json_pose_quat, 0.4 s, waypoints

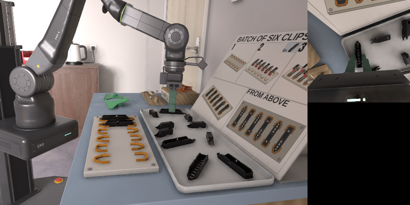R 619 95 25, 0 0 -100, 40 -92 0, 18. Camera 867 -558 214, -42 87 -24, 89 44 4
{"arm": {"position": [0.619, 0.095, 0.025], "rotation": [0.001, 0.979, 0.202, 0.000], "gripper": 0.018}}

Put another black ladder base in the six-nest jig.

{"arm": {"position": [0.619, 0.087, 0.048], "rotation": [0.001, 0.988, 0.155, 0.000], "gripper": 0.000}}
